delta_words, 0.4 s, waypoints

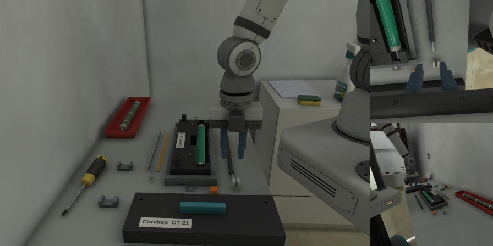R 103 333 539, 0 100 1, 100 0 -8, 28. Base. Camera 422, -1 43 90, 100 2 0

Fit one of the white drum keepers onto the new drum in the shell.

R right 8 down 36 near 21 tipaway 0
